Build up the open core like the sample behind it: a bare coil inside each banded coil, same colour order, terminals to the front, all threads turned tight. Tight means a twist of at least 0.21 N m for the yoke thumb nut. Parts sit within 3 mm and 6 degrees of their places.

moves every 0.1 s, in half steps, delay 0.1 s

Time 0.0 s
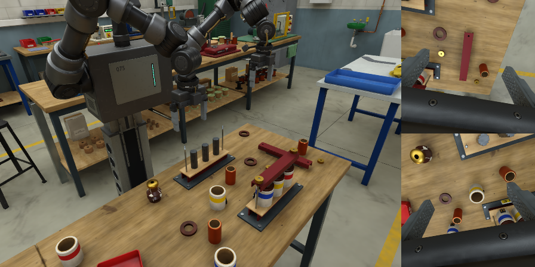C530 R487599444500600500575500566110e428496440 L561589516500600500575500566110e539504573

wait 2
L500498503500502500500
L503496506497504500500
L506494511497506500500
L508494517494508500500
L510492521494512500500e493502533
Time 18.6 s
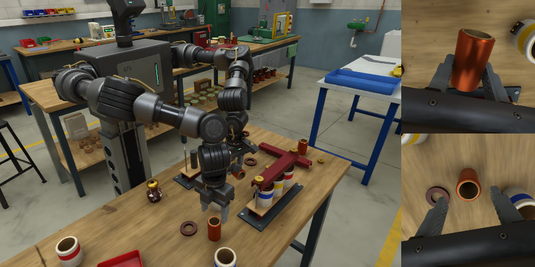C530 R504648387500600500576500435064e447556397 L526652444500600500416500446041e535560500

L492500499500436500500e499498498
L490498497500436500500e494494495
L493498498500434500500e494492495
L492498496500434500500
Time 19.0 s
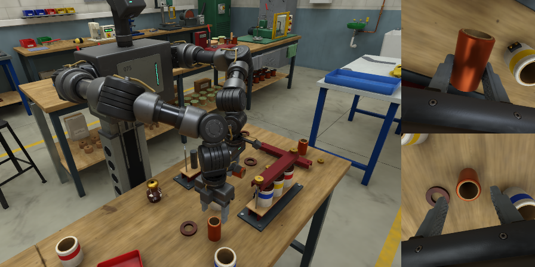C530 R504648387500600500576500435064e447556397 L524652444500600500447500415041e534559499

L493498498500434500500e499496498
L490498497500434500500
L490498497499434498500
L490498497499434498500e494498495
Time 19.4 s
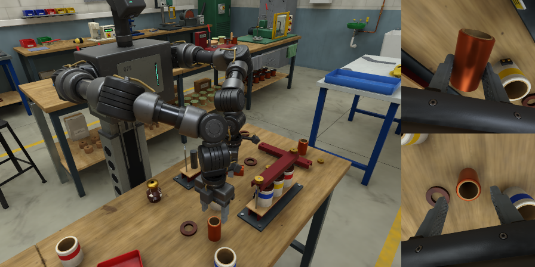C530 R504648387500600500576500435064e447556397 L523652443500600500488500401041e533559498

L492498499500434500500e494494495
L492496499500436500500
L490498497500434500500e498498497
L492500499500434500500e498500497
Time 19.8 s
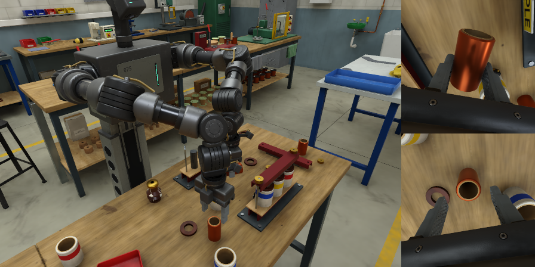C530 R504648387500600500576500435064e447556397 L521652442500600500531500405041e533559498

L492502499500438500500
L494520499500458500500
L497544500
L500564500
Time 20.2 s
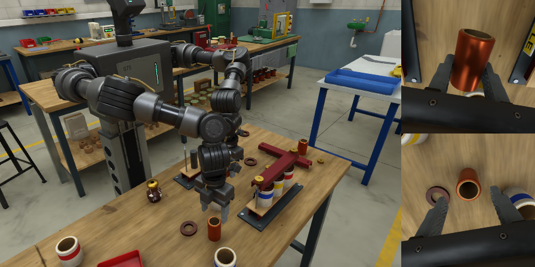C530 R504648387500600500576500435064e447556397 L520653442500600500565500424041e532561497

L500570500
L500564500
L500550500
L500528500
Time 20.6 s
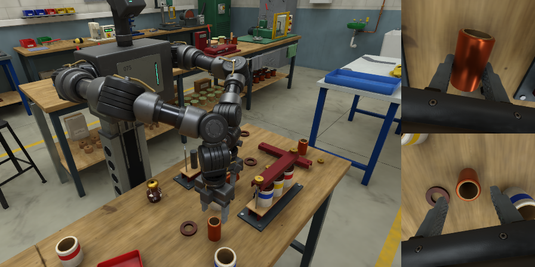C530 R504648387500600500576500435064e447556397 L520666442500600500566500425041e531571496

hold
hold
L498498501
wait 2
L500500500500500500523
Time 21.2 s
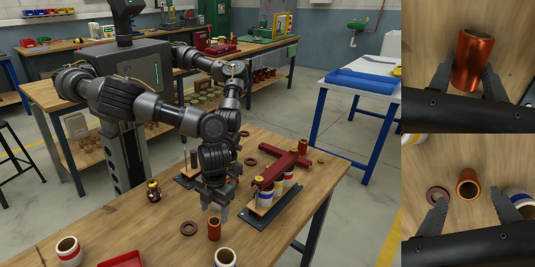C530 R504648387500600500576500435064e447556397 L520670442500600500566500425041e530573496

hold
hold
hold
hold
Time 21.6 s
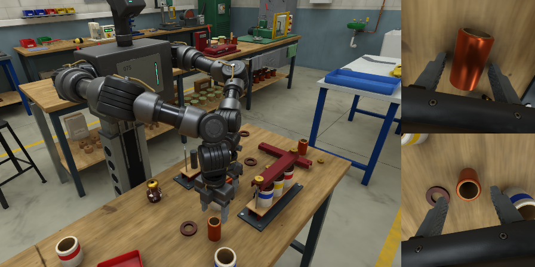C530 R504648387500600500576500435064e447556397 L520670442500600500566500425064e530573496

hold
L500498500498500501500
L501488502491500512500e529492529
L502476503481500521500e555488554
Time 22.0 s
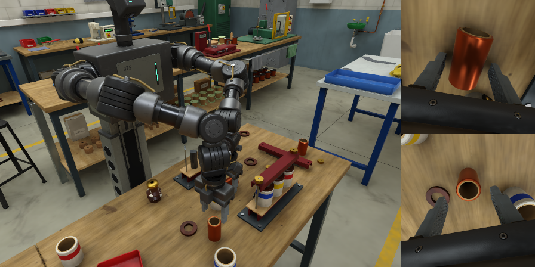C530 R504648387500600500576500435064e447556397 L519670442499600499566500425064e530573496

L505474506476500528500
L505478506473500530500
L504486505474500532500
L502486503474500532500
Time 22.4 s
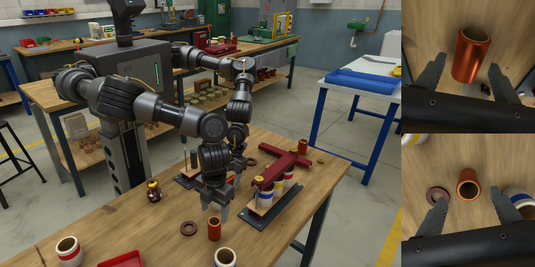C530 R504648387500600500576500435064e447556397 L520666443482597484566500425064e541573508

L502486503475500531500
L504486505474500529500
L505486504474500529500
L504486505473500530500
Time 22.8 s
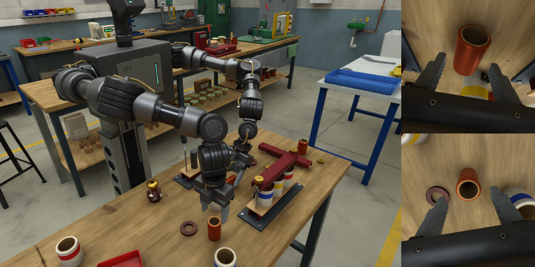C530 R504648387500600500576500435064e447556397 L521663443465589470566500425064e549578522

L504486505473500530500
L505488506476500528500
L505492504484500519500
L501496502
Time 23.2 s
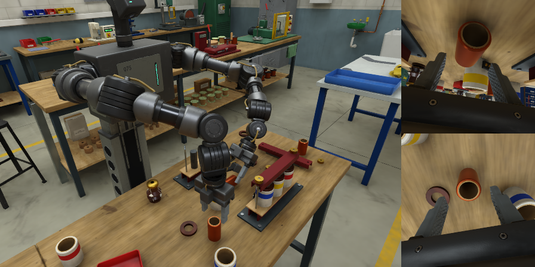C530 R504648387500600500576500435064e447556397 L522661444450574456566500425064e553586534

hold
hold
hold
hold
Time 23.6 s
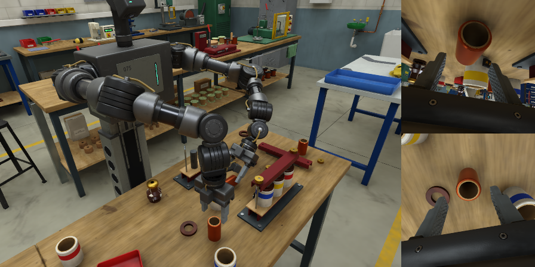C530 R504648387500600500576500435064e447556397 L522660444447571454566500425064e554587536

L501502502
hold
hold
hold
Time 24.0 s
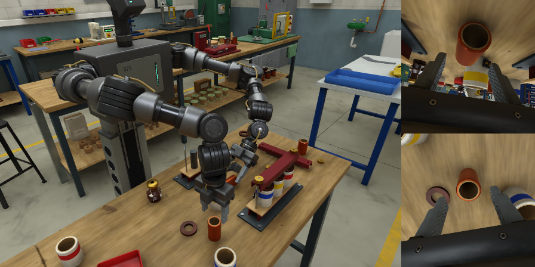C530 R504648387500600500576500435064e447556397 L522660444447571454566500425064e553587536

L500522503
L500542503
L498550504500502500500
L500538500
L500520500
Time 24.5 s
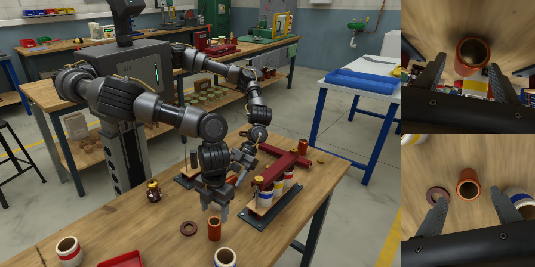C530 R504648387500600500576500435064e447556397 L522667445447571454566500424064e552591535

hold
hold
L498500501500500500464
hold
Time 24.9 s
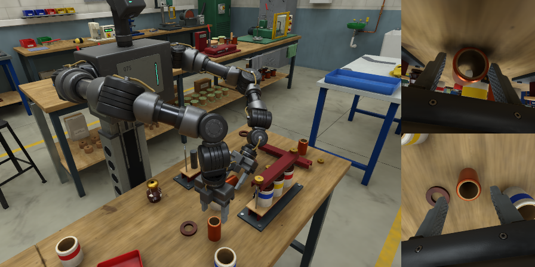C530 R504648387500600500576500435064e447556397 L522669445446571454565500424064e552592534

hold
hold
hold
hold
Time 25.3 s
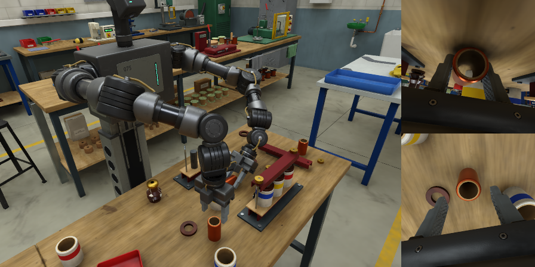C530 R504648387500600500576500435064e447556397 L522669445446571454565500424042e552592534

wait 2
L500476500
L500450500e511466512
L502424499e517450513
L498418501
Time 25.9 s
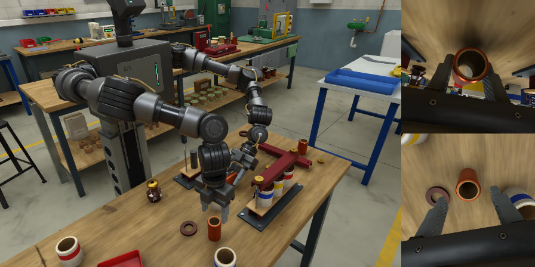C530 R504648387500600500576500435064e447556397 L522664445447571454565500424042e553590535

L498424501
L500438500497502500500
L500464500486516491500
L504484502475532479500
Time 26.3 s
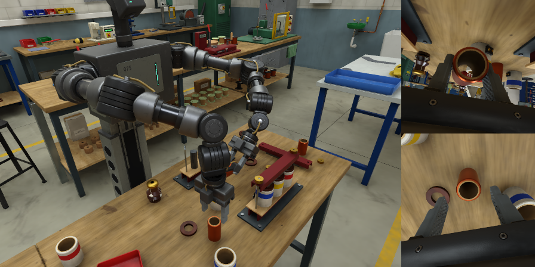C530 R504648387500600500576500435064e447556397 L522651445447571454564499424042e555582538

L502496503467542472500
L502498503466544471500
L502500503467544472500
L502498503467544472500
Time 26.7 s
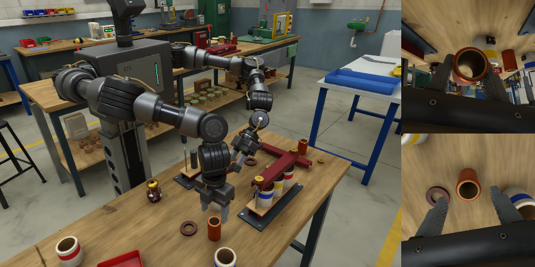C530 R504648387500600500576500435064e447556397 L522650445447571453539472412042e556579538

L502500503467544472500
L502498503466544471500
L502498503466544471500e502480499
L504498505466542471500
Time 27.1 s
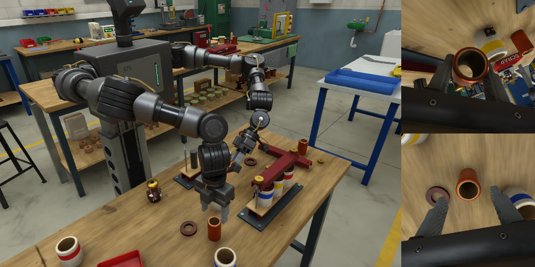C530 R504648387500600500576500435064e447556397 L523650446446571454505448415042e556576538

L502498503467542472500
L502498503467544472500
L502498503467544472500
L504498505466544471500
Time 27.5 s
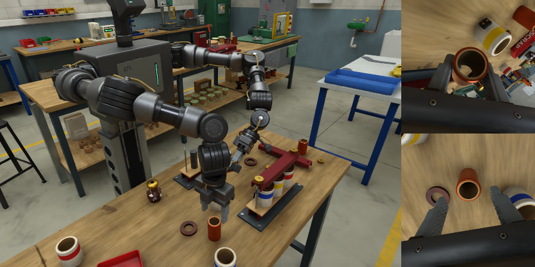C530 R504648387500600500576500435064e447556397 L524650447446571454471433432042e556573537

L502498503466544471500
L501498504467544472500e500478493
L502498503467544472500
L502498503466544471500
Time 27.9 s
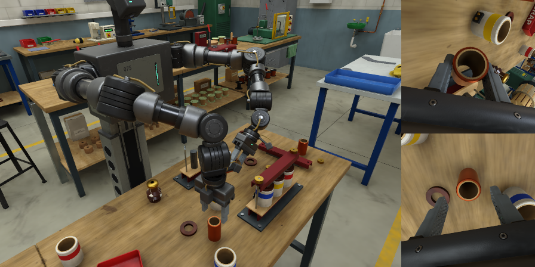C530 R504648387500600500576500435064e447556397 L524650447447571454444429456042e556570537

L502500503466544471500
L502498503466544471500
L502498503467544472500
L502498503467544472500
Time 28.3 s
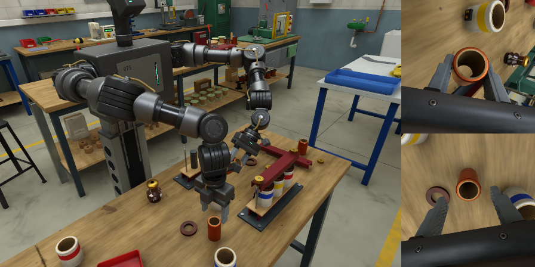C530 R504648387500600500576500435064e447556397 L525650448447571453423436492042e556566536

L502498503467542472500e501494502
L504498505466544471500
L502498503466544471500
L502498503466544471500e502498503
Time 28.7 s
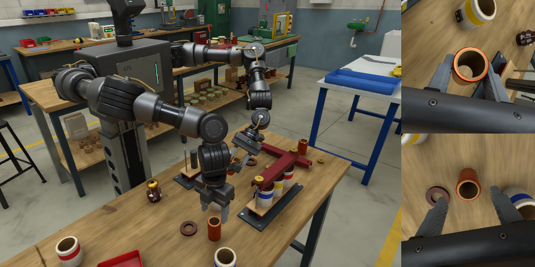C530 R504648387500600500576500435064e447556397 L525650448447571453415454528042e556565536

L502500503467544472500e504504505
L502498503467544472500
L504500505466544471500e502502506
L502502503469542471500
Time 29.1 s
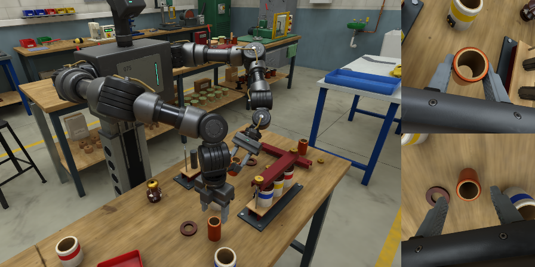C530 R504648387500600500576500435064e447556397 L526650449446570453424484563042e556564536

L501526502479528481500
L500548500
L498566501
L500562500
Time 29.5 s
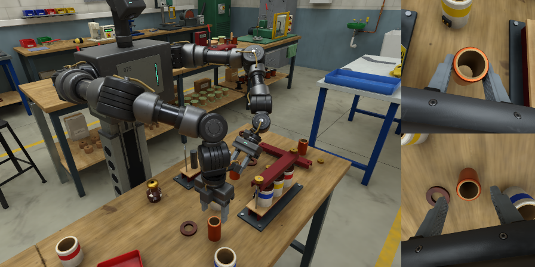C530 R504648387500600500576500435064e447556397 L526656449446570453434500575042e556567535

L500538500
hold
L500500503
hold
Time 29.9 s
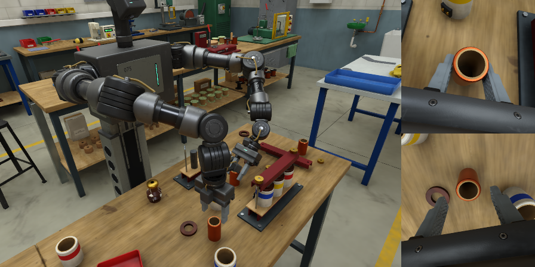C530 R504648387500600500576500435064e447556397 L526663449447570453434500575042e555573533

hold
L500502500500500500522
hold
hold
hold
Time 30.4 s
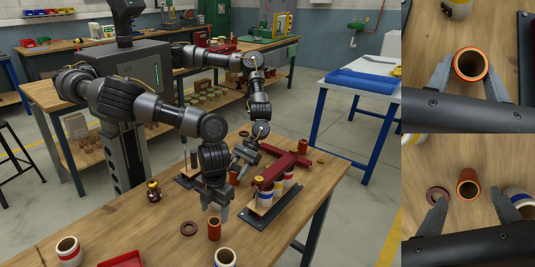C530 R504648387500600500576500435064e447556397 L526663449447570453434500575052e555573533

hold
hold
L500492500505500494500e500494497
L500480500512500486500e497470490
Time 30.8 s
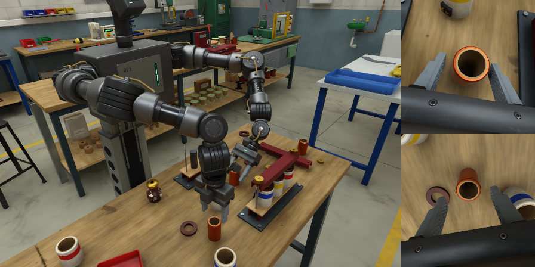C530 R504648387500600500576500435064e447556397 L526663449447571453434500575064e555573533

L500470500519500479500e495450476
L501466502521500475500e490438470
L500468503523500473500
L502468503523500473500
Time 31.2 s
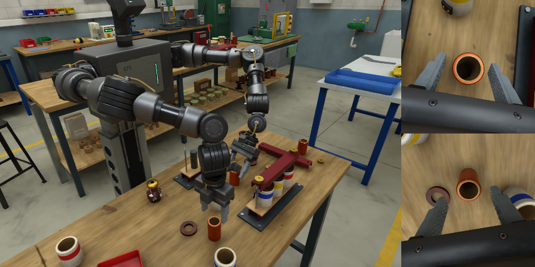C530 R504648387500600500576500435064e447556397 L526658449457582462434500575064e554566530

L502472503524500475500
L504472502524500475500e472450456
L502476503524500475500e469464451
L501478502523500473500
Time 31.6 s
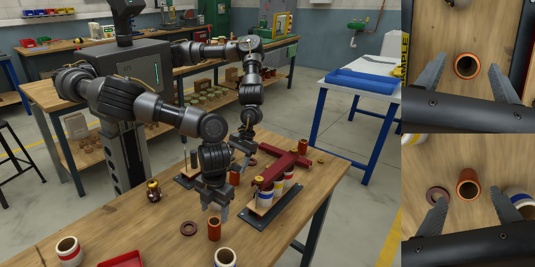C530 R504648387500600500576500435064e447556397 L527652450472593475434500575064e549555522

L501480502521500475500
L502484503523500473500
L502490503524500475500
L504492502524500475500
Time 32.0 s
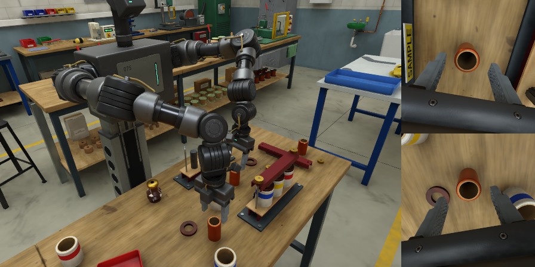C530 R504648387500600500576500435064e447556397 L527649450489599490434500575064e542548512

L501496502517500480500
L501496502509500488500
hold
hold
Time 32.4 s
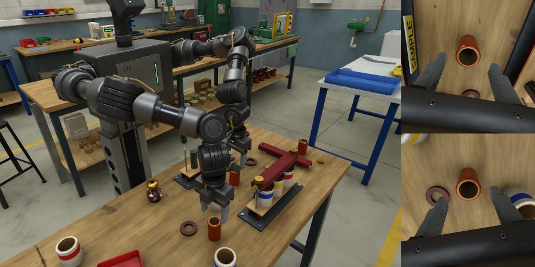C530 R504648387500600500576500435064e447556397 L528648450500600500434500575064e534544503

hold
R500528500 L499530498e508534497
R499554498 L499556498e511558494
R499564498 L499564498
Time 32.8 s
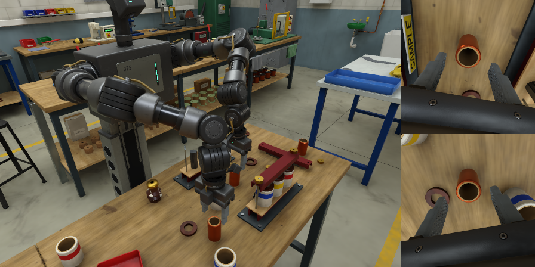C530 R504651387500600500576500435064e447556397 L528651451500600500434500575064e535546503

R502550499 L502550499
R501528502 L500528500
hold
R498498501500500500500
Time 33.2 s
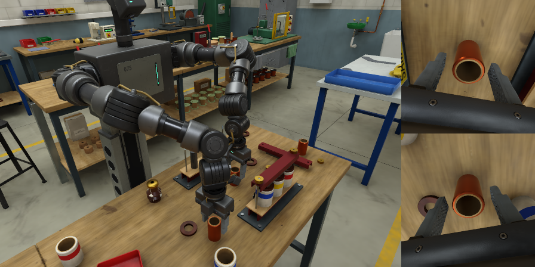C530 R504660387500600500576500435064e449564398 L528660450500600500434500575064e535555501

R498498501500500500464 L500500500500500500464
R500500500 L500500500
hold
hold
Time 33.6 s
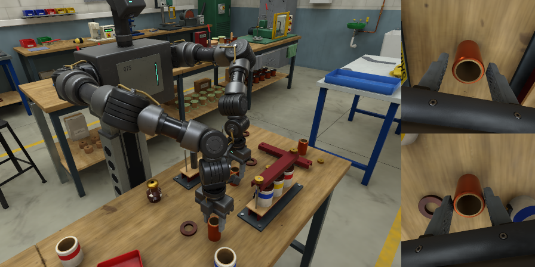C530 R504659387500600500576500435042e449564398 L528660451500600500434500575051e535555501

hold
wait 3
L506468505
R498494501 L517436513
R497466510 L540416530
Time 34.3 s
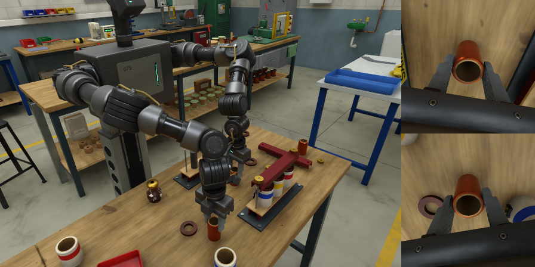C530 R504659387500600500576500435042e449564398 L528659451500600500434500575042e536554502

R495434526 L557420547
R489412553 L571428559
R482412580 L576434563
R477420597 L572444561e533472568
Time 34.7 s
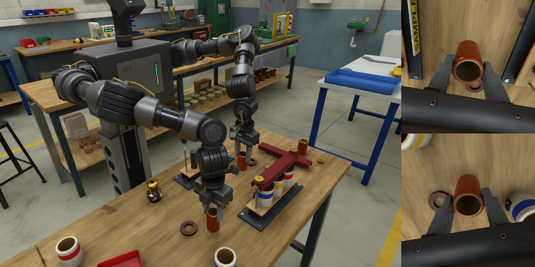C530 R503650391501600500576499435042e446556396 L538644458500600500434500575042e541542512

R476428602 L565450551e529480563
R474434603501500502500 L551462539
R477436604e501446519 L537472530
R475436608e507438530 L519484516
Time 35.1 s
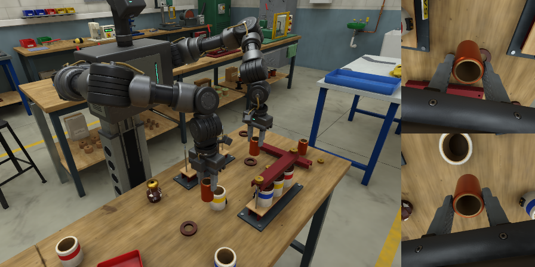C530 R499636410501600499576499435042e443545396 L550634468500600500434500575042e547537525

R475438611e508438534
R475440611e511448534
R476442609e514444542
R476442609e514436552
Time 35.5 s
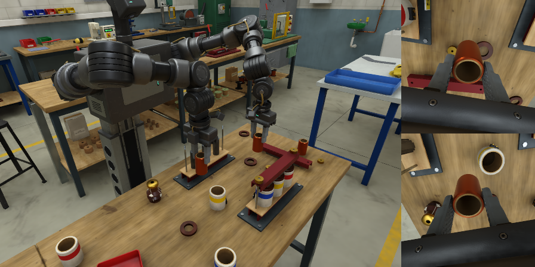C530 R495626428500600499576499435042e444534402 L553632470500600500434500575042e547536527

R475446611e516442555
R473456615e520458555 L500498503
R474472613
R478514588
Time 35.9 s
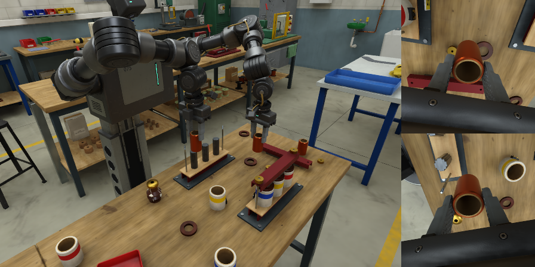C530 R490615449500600500576499435042e447524412 L553632470500600500434500575042e547536527

R486552558
R492568526
R499556508
R498530501
